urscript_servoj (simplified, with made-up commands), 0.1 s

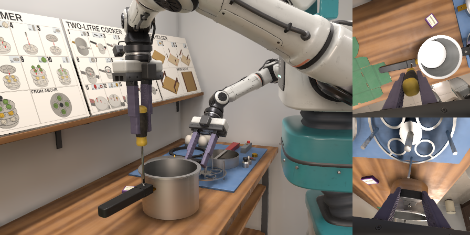R joints 84 78 -107 122 109 -34 -46, 395 -175 100, 22 67 -71, -95 31 0, 53. L joints 120 19 -110 85 -61 84 36, 480 80 263, 0 1 -100, -39 -92 -1, 29. Torso joints 375. Base. Camera 194 789 412, 26 -95 -16, -97 -26 -3
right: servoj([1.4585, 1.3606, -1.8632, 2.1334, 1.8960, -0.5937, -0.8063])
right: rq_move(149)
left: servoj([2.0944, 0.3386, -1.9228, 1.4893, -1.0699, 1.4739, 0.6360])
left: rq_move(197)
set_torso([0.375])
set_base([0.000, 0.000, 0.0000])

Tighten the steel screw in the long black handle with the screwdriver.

right: servoj([1.4589, 1.3600, -1.8623, 2.1321, 1.8984, -0.5954, -0.8083])
right: rq_move(169)
left: servoj([2.0358, 0.3616, -1.8484, 1.4986, -1.1323, 1.5062, 0.1574])
left: rq_move(255)
set_base([0.000, 0.000, 0.0002])
